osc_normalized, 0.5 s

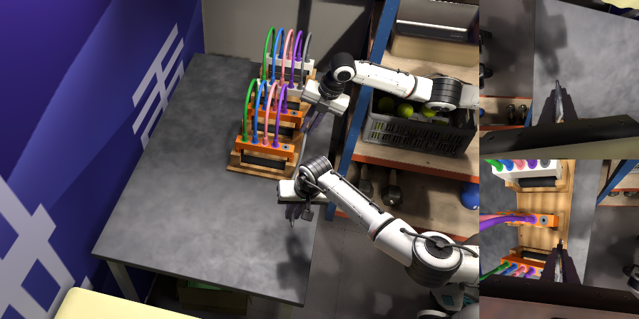R 694 -143 140, 25 4 -97, -97 -4 -25, 13. L 653 134 86, 16 -14 -98, 92 39 9, 13. Base. Camera 556 806 1120, 23 -60 -77, -94 -35 0

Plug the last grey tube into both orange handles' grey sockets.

[0.101, -0.061, 0.215, 0.484, -0.118, -0.298, 0.99, 0.140, -0.284, 0.152, -0.372, -0.254, 0.176, 1.00, 0.000, 0.000, 0.000]
